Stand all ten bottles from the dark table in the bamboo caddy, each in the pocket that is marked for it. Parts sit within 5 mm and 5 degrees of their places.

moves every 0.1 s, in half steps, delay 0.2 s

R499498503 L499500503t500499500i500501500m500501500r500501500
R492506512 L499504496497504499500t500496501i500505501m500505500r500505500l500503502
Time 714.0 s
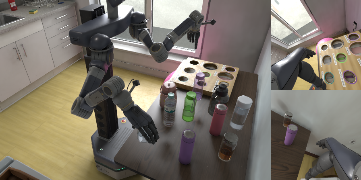C536 R508668409510599501579493439096t515488623i521606624m504606625r487607622l472604602e433671454 L599655594505600494485494401096t515512623i521394624m504394625r487393622l472396602e532642540

R481520524502500499500 L501510487496510495500i500506501
R467538538503502497500 L503516480492518490500t500496501i500504501m500505500r500505500l500503502
R453554552505504496500 L504522475489526487500t500492502i500504501m500500501l500502501
R446562561506504493500 L503522473488530485500t500498500i500501500m500501500
R445564565508504493500 L502520476487532483500i500499500m500501500
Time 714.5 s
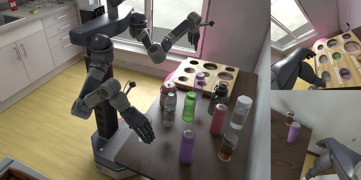C536 R503675415512599503578493438096t515488623i521606624m504606625r487607622l472604602e430677459 L599658590509599489474491404093t515508624i521400625m504399625r488399622l472399604e529643539

R445566565509504495500 L502518478486532484500e469502492
R445566563511504494500e534578613 L503518480486532486500i500499500e469498492
R445566563510506492500e570578619 L503518480488532485500
R445566563512506491500e584562618 L503518480487532483500
R443566564512506493500e585540609 L501516480486532484500
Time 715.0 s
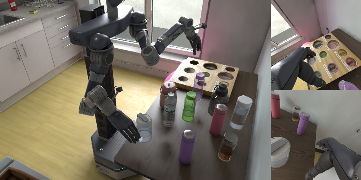C536 R488693432519598510574492434096t515488623i521606624m504606625r487607622l472604602e429698486 L600663583517595473445486418091t515506624i521400626m504400625r488400622l472400605e520645536

R443566564512504493500e582522600 L500516483486532486500
R443568564512504491500e573510588 L500518483486532486500
R443570564512506491500 L501518480487530483500
R445570565512506493500 L499518481487530483500
R446570563512506493500e536492557 L499518481486532484500
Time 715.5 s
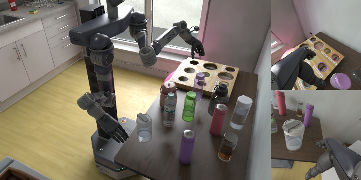C536 R473711450528594518570493429096t515488623i521606624m504606625r487607622l472604602e452708516 L601668576519588456421486440091t515506624i521400626m504400625r488400622l472400605e516645535

R448572562512506491500e523490551 L499518479486532486500
R451574563512506491500e516490543 L498518477486532486500
R450576561512506493500e513490534 L497520475486532484500
R452576561512506493500 L495524474486530484500
R454576560510506492500 L493522475489526487500
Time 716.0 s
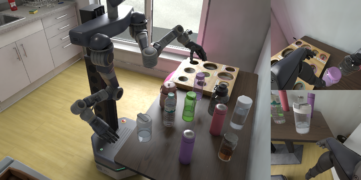C536 R460731467538589526564495424096t515488623i521606624m504606625r487607622l472604602e462706532 L601673569515578440406493468091t515506624i521400626m504400625r488400622l472400605e519648536

R456578559510504492500e503498507 L492518478493518492500
R455578557509504495500e496502500 L494512483496510495500
R455578557509504495500
R455578557507504495500
R457576557507504497500
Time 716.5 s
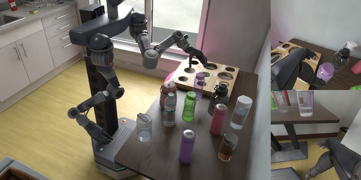C536 R447755485546582533560498420096t515488623i521606624m504606625r487607622l472604602e464705533 L599678563510573432401500485091t515506624i521400626m504400625r488400622l472400605e520652538

R465564549506502498500
R475546535504500499500
R484526521
R493510509
hold
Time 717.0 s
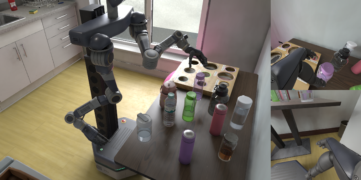C536 R439770497550579535558500419096t515488623i521606624m504606625r487607622l472604602e461707525 L599678563510573432401500485091t515506624i521400626m504400625r488400622l472400605e520652538

hold
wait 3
L497498503
hold
hold
L498502501
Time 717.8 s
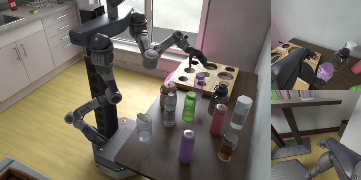C536 R439770497549580535558500419096t515488623i521606624m504606625r487607622l472604602e461707525 L599678563510573432401500485091t515506624i521400626m504400625r488400622l472400605e520652538

L499520492
L501540478
L503556463
L504566454e454518498
L503558456
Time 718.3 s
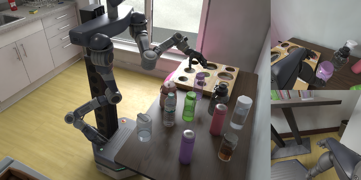C536 R439770497549580535558500419096t515488623i521606624m504606625r487607622l472604602e461707525 L599682560510573432401500485091t515506624i521400626m504400625r488400622l472400605e517654538

L503544463t500494501i500503500m500504500r500504500
L503530473t500487501i500511500m500512500r500512500l501506503
L503520484t500487500r500512500
L502508493t500490500i500510500m500512500r500512500l500507503
Lt500491500i500510500m500512500r500512500l500510503
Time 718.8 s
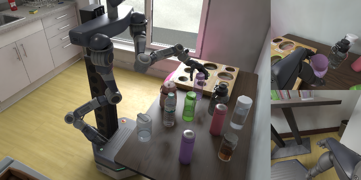C536 R439770497549580535558500419096t515488623i521606624m504606625r487607622l472604602e461707525 L601696549510573432401500485082t515501625i521405626m504404625r488404622l472401605e507658537

Lt500489500i500510500m500512500r500512500l500510502
Lt499500500i500498500m500500499r500502500
Lt500490499i500499499m500500499
Lt501481499i500504500m500502499r500496500
Lt501477497i500510499m500506499r500499500
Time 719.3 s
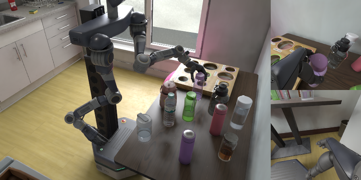C536 R439770497549580535558500419096t515488623i521606624m504606625r487607622l472604602e461707525 L601697548510573432401500485063t515494625i521416626m504416626r488421622l473415609e507659538

Lt501481498i500511500m500508499r500503500
Lt501480497i499514499m501511499l500503500
hold
Lt501479497
Lm500509499r500503500
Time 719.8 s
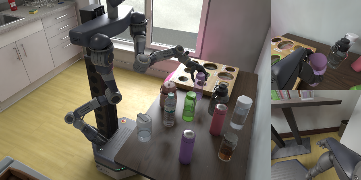C536 R439770497549580535558500419096t515488623i521606624m504606625r487607622l472604602e461707525 L601697548510573432401500485061t515490624i521414625m504414625r487419622l473417609e507659538

hold
hold
L499488503
L499470503
L501444502e510470492
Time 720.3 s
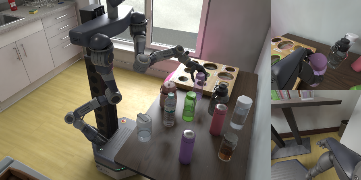C536 R439770497549580535558500419096t515488623i521606624m504606625r487607622l472604602e461707525 L601697548510573432401500485061t515490624i521415625m503415625r487420622l473419609e507659538

L506418504e519454489
L519408512498498501500e534448489
L534414523498492501500e545450494
L553432540500484500500e554460501
L567452560500478500500e568472511
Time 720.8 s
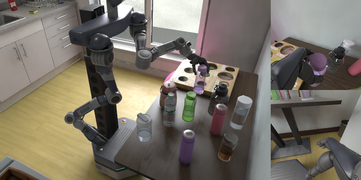C536 R439770497549580535558500419096t515488623i521606624m504606625r487607622l472604602e461707525 L603681549511573432401500484061t515490624i521415625m503415625r487420622l473419609e511650535

L574472573499476498500e575482519
L574484577499476498500e572486522
L574490577500474500500
L573494575500474500500
L573498575500472500500
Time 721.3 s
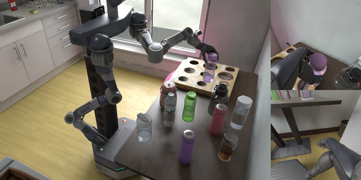C536 R439770497549580535558500419096t515488623i521606624m504606625r487607622l472604602e461707525 L622670565523572435406500466061t515490624i521415625m503415625r487420622l473419609e529642539

L573500575502472499500e554494531
L573500575501472497500e554494535
L573502575499472498500e553500540
L574506577500472500500t501477497m501509499r500503499l500501500e552500542
L575506575502474499500e552498547
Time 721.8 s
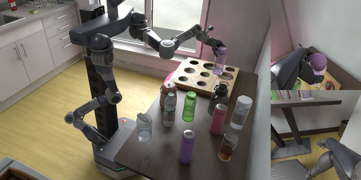C536 R439770497549580535558500419096t515488623i521606624m504606625r487607622l472604602e461707525 L643669585539573443418500443061t515490624i521415625m503415625r487420622l473419609e546641548

L575508575502474499500e552502553
L573510575500474500500e549502557
L572514573500476500500e546504562
L572516573499478498500e548506572
L567524567501482497500e542508572
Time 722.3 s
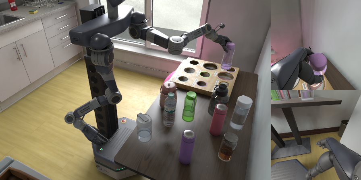C536 R439770497549580535558500419096t515488623i521606624m504606625r487607622l472604602e461707525 L665672607551573455434499425061t515490624i521415625m504415625r487421621l473420609e561641562

L558532557502488499500
L538536539
L518538519
L503528503
L497510499
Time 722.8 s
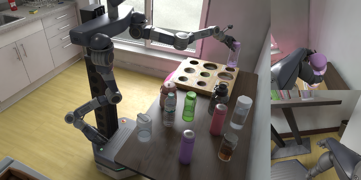C536 R439770497549580535558500419096t515488623i521606624m504606625r487607622l472604602e461707525 L682680624556574462444500417061t515490624i521415625m504415626r487421621l473420609e571643580

hold
hold
L497498499
hold
hold
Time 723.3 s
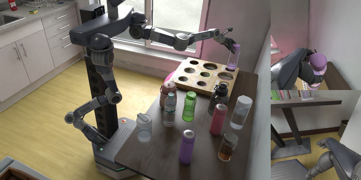C536 R439770497549580535558500419096t515488623i521606624m504606625r487607622l472604602e461707525 L683684624556573462444500417061t515490624i521415625m504415626r487421621l473420609e571645582

hold
hold
hold
hold
hold
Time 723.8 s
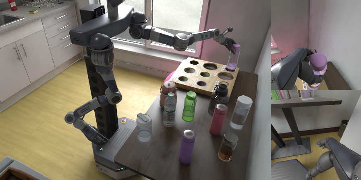C536 R439770497549580535558500419096t515488623i521606624m504606625r487607622l472604602e461707525 L683684624556573462444500417061t515490624i521415625m504415626r487421621l473420609e571646582

hold
L496500500
L494504500
L496508500503500501500
L497508499
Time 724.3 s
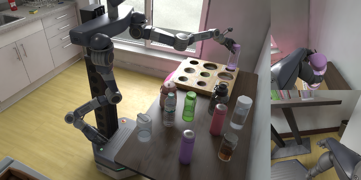C536 R439770497549580535558500419096t515488623i521606624m504606625r487607622l472604602e461707525 L683684624556573462444500417061t515490624i521415625m504415626r487421621l473420609e571646582

L497508499
L496508500501500502500
L496508501
L498508501
L497508499
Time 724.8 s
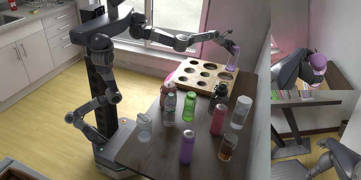C536 R439770497549580535558500419096t515488623i521606624m504606625r487607622l472604602e461707525 L683687624555575463444500417061t515490624i521415625m504415626r487421621l473420609e571647582

L497508499
L497508499
L496506501
L496506501
L496508500
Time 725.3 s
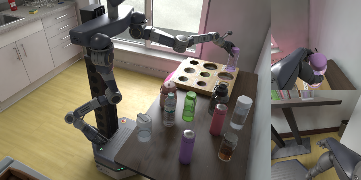C536 R439770497549580535558500419096t515488623i521606624m504606625r487607622l472604602e461707525 L683690624555575463444500417061t515490624i521415625m504415626r487421621l473420609e571649583

L497510499
L497508499
L498506501
L497506499
L496508500
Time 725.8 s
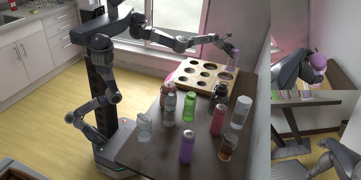C536 R439770497549580535558500419096t515488623i521606624m504606625r487607622l472604602e461707525 L683693624555575463444500417061t515490624i521415625m504415626r487421621l473420609e571651583

L496508500
hold
L498498501
hold
hold
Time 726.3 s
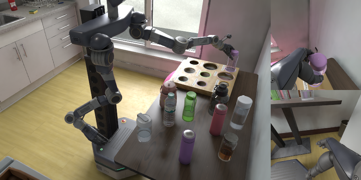C536 R439770497549580535558500419096t515488623i521606624m504606625r487607622l472604602e461707525 L683696624555575463444500417061t515490624i521415625m504415626r487421621l473420609e571652584

hold
Lt501483499i500509500m500507500
L494496502t500495500i500502500m500502500r500501500
L493494503t500501500i500499500m500499500r500499500l500499500
L491490503t500502500i500498500m500498500r500497500l500497500
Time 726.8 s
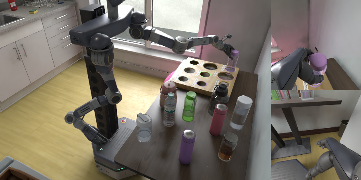C536 R439770497549580535558500419096t515488623i521606624m504606625r487607622l472604602e461707525 L683696624555575463444500417061t515491624i521415625m504415626r487421621l473420609e571652584

L486480507t500503500i500496500m500496500r500496500l500496500
L477470513t500505500i500496500m500495500r500494500l500496500e496484482
L460456519t500512500i500488500m500488500r500483500l500485496e494476472
L446444520i500491500m500491500l500486496e491474465
L428438508500504500500r501489500
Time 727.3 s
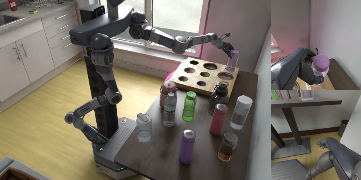C536 R439770497549580535558500419096t515488623i521606624m504606625r487607622l472604602e461707525 L680692626555575463444501417069t515495625i521411625m503410626r487417621l472416609e570650581

L417442488500508500500t500503500i500498500m501498499r501495500l500495498
L421452459500514500500i500499500l500498499
L432466431500522500500e462488439
L444478412501528502500e459492443
L453486402501528502500e460496449
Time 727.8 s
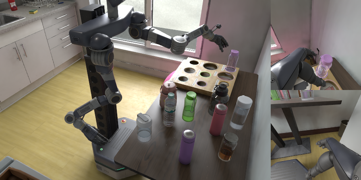C536 R439770497549580535558500419096t515488623i521606624m504606625r487607622l472604602e461707525 L661678625554575460440501420091t515506625i521400625m504401625r488400622l472400605e564645568

L460492399501530502500e459498453
L462494399498530501500
L464494398498530501500
L466496397501532502500e459498464
L466498397501532502500
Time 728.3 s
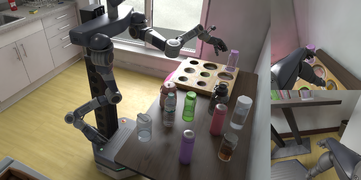C536 R439770497549580535558500419096t515488623i521606624m504606625r487607622l472604602e461707525 L648674598541575448421501438091t515506625i521401625m504401625r488400622l472400605e553644554

L469498399500530500500
L469498399500530500500
L468498397500530500500e461500476
L468498397500528500500e459492475
L468498397500526500500
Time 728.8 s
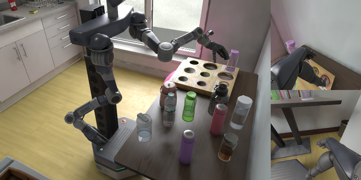C536 R439770497549580535558500419096t515488623i521606624m504606625r487607622l472604602e461707525 L638673570524576439407501463091t515506625i521401625m504401625r488400622l472400605e541645545

L469498399500524500500
L469498399500522500500
L469498400500520500500e460496483
L471498404501516502500e460494485
L476498424500510500500e468494488
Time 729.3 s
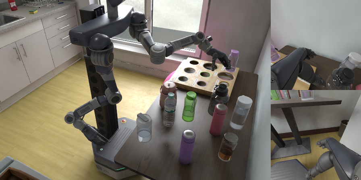C536 R439770497549580535558500419096t515488623i521606624m504606625r487607622l472604602e461707525 L629673541509576436401501487091t515506625i521401625m504401625r488400622l472400605e529645539

L481498449500506500500e476498492
L491498476
L498498494
hold
hold
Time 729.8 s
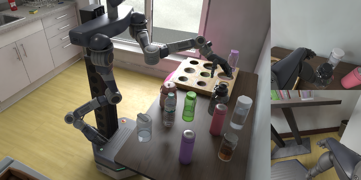C536 R439770497549580535558500419096t515488623i521606624m504606625r487607622l472604602e461707525 L623673522503576436400500496091t515506625i521401625m504401625r488400622l472400605e521644536

hold
hold
hold
L500498504
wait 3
L498516490
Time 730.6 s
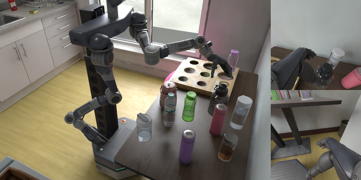C536 R439770497549580535558500419096t515488623i521606624m504606625r487607622l472604602e461707525 L623673523503576436400500496091t515506625i521401625m504401625r488400622l472400605e522644536

L498536477
L499552464
L501558457
L500552460
L499540468t500497500i500504500m500505500r500504500l500499500e494512502
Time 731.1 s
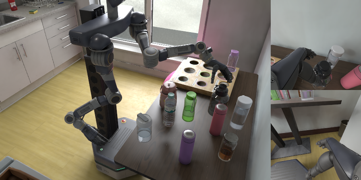C536 R439770497549580535558500419096t515488623i521606624m504606625r487607622l472604602e461707525 L624682517503576436400500496091t515506625i521401625m504401625r488400622l472400605e520648537

L499528479t500489500i500512500m500512500r500512500l500505503
L499518485t500489500m500512500r500512500l500507503
L500508494t500490499i500511499m500512500r500512500l500509504
Lt500490500i500511500m500512500r500512500l500508503
Lt500489500i500503500m500499500r500512500l500514502
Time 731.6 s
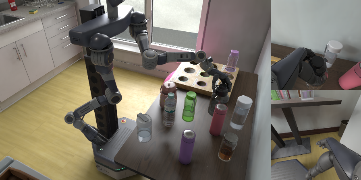C536 R439770497549580535558500419096t515488623i521606624m504606625r487607622l472604602e461707525 L624691509503576435400500496067t515495625i521413625m504413625r488413622l472407608e519652537

Lt500493500i500502500m499500500r500503500l500508501
Lt501479498i500508499m500503499r500501500
Lt502467495i499516499m500509499r500502499l500499499
Lt502465494i499518499m500510499r500505499
Lt502464493i499521498m500512498l500502500
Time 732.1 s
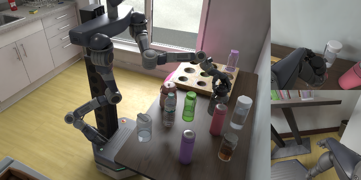C536 R439770497549580535558500419096t515488623i521606624m504606625r487607622l472604602e461707525 L624691509503576436400500496063t516492624i521415625m504414625r488419622l472417610e519652537

hold
hold
Lt501464493r501505500
hold
L500496504
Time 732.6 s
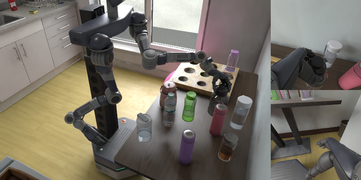C536 R439770497549580535558500419096t515488623i521606624m504606625r487607622l472604602e461707525 L624691509503576436400500496061t516491625i521416626m504415625r487419621l472419610e519652537

L500482504
L500464506
L503442520
L506430545500498500500
L510438573500490500500e516470498
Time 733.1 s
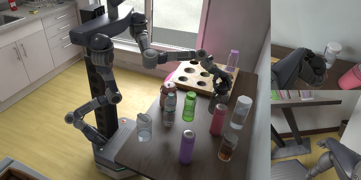C536 R439770497549580535558500419096t515488623i521606624m504606625r487607622l472604602e461707525 L624687510503577436400500496061t515491625i521416626m504415625r487419622l472419610e519651537

L513454593500482500500e515474499
L515466603500476500500e515482501
L516470605500472500500e516488503
L513476604500470500500e514494503
L513478604500468500500e517494504
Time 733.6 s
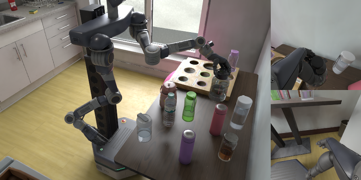C536 R439770497549580535558500419096t515488623i521606624m504606625r487607622l472604602e461707525 L628674532512577437402500481061t515491625i521416626m503414625r487419622l472419610e522644537

L514482606501466502500e518490504
L514486606501464502500e521488505
L514488606500464500500e524494508
L515488603500464500500e524496508
L515490603502462499500e530494512
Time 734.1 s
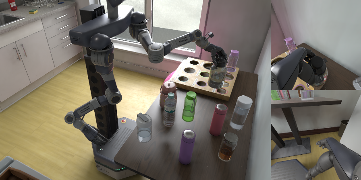C536 R439770497549580535558500419096t515488623i521606624m504606625r487607622l472604602e461707525 L634670563533577445415499448061t514491625i521416626m503414625r487419622l472419610e529642538

L515490603502462499500
L513490604501464502500
L515490603501464502500
L515492603502464499500e541498523
L514494601502464499500e541494525
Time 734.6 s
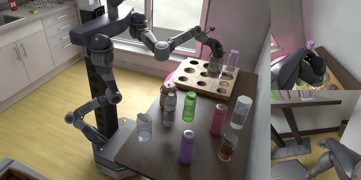C536 R439770497549580535558500419096t515488623i521606624m504606625r487607622l472604602e461707525 L639669589547578458435499424061t514491625i521416626m503414625r487419622l472419610e536641542

L514496601500466500500e545496530
L515498603500468500500e550500537
L515500603502470499500e553502544
L514504601502474499500e548502544
L512512589500482500500t504464493m501512499
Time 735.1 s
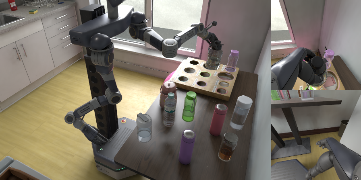C536 R439770497549580535558500419096t515488623i521606624m504606625r487607622l472604602e461707525 L645669618558578476463499407061t514491625i521416626m503414625r487419622l472419610e549641550

L508520574500490500500
L504526545
L499528520
L497516503
hold
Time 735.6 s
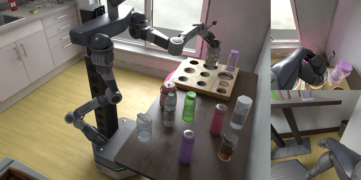C536 R439770497549580535558500419096t515488623i521606624m504606625r487607622l472604602e461707525 L648675637560578483474499404061t515491625i521416626m504415626r487419622l472419610e559643561

L496494500
hold
hold
hold
L495492498
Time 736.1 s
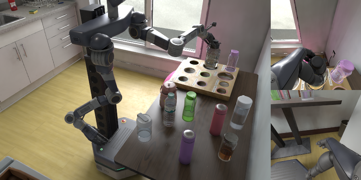C536 R439770497549580535558500419096t515488623i521606624m504606625r487607622l472604602e461707525 L648677638560578483474500404061t515492625i521416626m504415626r487419622l472419610e560645561

L494492496
hold
L496494500
hold
hold
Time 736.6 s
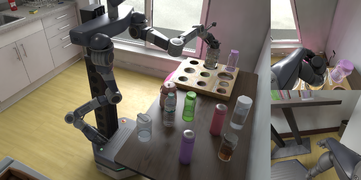C536 R439770497549580535558500419096t515488623i521606624m504606625r487607622l472604602e461707525 L648677637560578483474500404061t516492625i521416626m504415626r487419622l472419610e559645561

hold
L496496500
L496500501
L496504501503500501500
L494506500
